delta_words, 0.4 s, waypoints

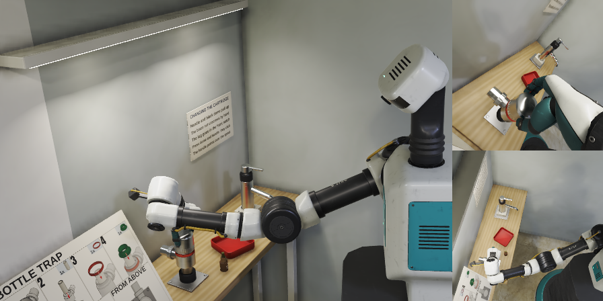R -177 789 1312, 0 100 0, 37 0 93, 54, tips 14 12 124, 24 81 125, 6 81 125, -10 43 56, -22 41 51. Base. Camera 1743, -3 38 93, 100 7 0

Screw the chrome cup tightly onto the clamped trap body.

R right 0 ccw 25 open 7t501497500i500504500m500504500r500499502l500499502 B500499500
